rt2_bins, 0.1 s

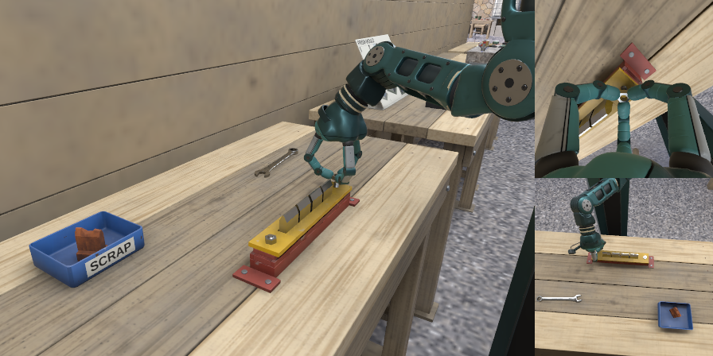R 268 -197 62, 0 0 -100, -98 17 0, 13, tips 0 -15 135, 13 7 136, -12 7 136. Base. Camera 301 563 389, 13 -91 -40, -99 -15 1

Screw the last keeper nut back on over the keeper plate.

0 128 128 125 128 128 128 255 128 128 128 128 128 128 128 128 128 128 128 128
